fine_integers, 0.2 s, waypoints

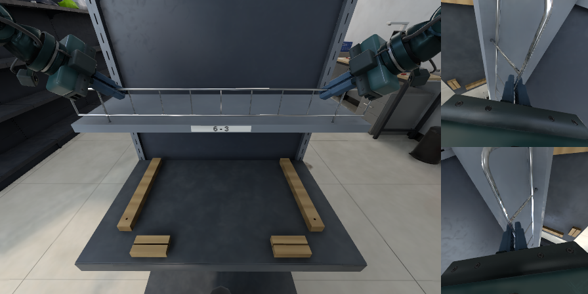R 547 -261 398, 59 44 -68, -76 1 -66, 4. L 549 254 398, 59 -44 -67, 75 0 66, 4. Base. Head 0 34. Camera 118 0 528, 83 0 -56, 0 -100 0
54696,-26142,39784,-17758,15051,-2353,447,54874,25445,39757,17789,14921,2317,446,0,0,0,10,5996

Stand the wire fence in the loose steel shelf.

54883,-26160,38451,-17800,15251,-2002,0,55106,25429,38356,17799,15176,2177,5,-52,11,1,5,5997
